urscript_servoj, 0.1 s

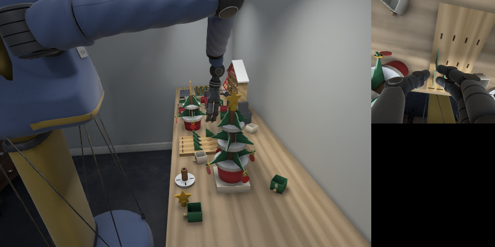R joints 99 12 -120 95 -62 16 -91, 705 40 133, -17 2 -99, -12 -99 0, 13, tips 0 -18 176, 15 17 178, -15 17 178. Torso joints 796. Base. Camera 356 -969 611, 19 88 -43, 97 -23 -6
servoj([1.7222, 0.2140, -2.0891, 1.6558, -1.0830, 0.2729, -1.5958])
rq_move(234)
set_thumb([0.000, -0.018, 0.176])
set_index([0.015, 0.017, 0.178])
set_middle([-0.015, 0.017, 0.178])
set_torso([0.796])
set_base([0.000, 0.000, 0.0000])

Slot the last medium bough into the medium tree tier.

servoj([1.6965, 0.2341, -2.1062, 1.6609, -1.0525, 0.2363, -1.5403])
set_torso([0.794])
set_base([0.000, 0.000, -0.0004])
